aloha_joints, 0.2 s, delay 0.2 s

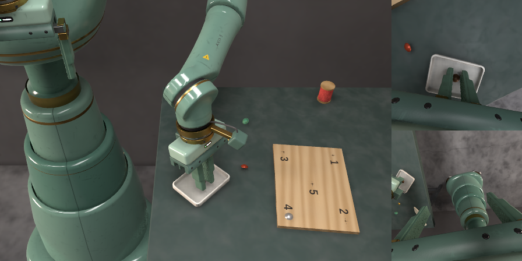R joints 78 5 -92 111 113 -112 142, 282 47 287, 0 0 -100, 0 -100 0, 110. L joints 0 36 -30 98 48 -89 96, 328 317 23, 13 11 -99, 62 -79 0, 15. Torso joints 508. Camera 824 217 671, -70 11 -71, 16 99 0
[0.007, 0.636, -0.515, 1.710, 0.837, -1.562, 1.671, 0.14, 1.356, 0.082, -1.609, 1.932, 1.964, -1.956, 2.487, 1.00, 0.508]

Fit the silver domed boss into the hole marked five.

[0.006, 0.636, -0.515, 1.710, 0.837, -1.562, 1.671, 0.27, 1.356, 0.082, -1.609, 1.932, 1.964, -1.956, 2.487, 1.00, 0.508]
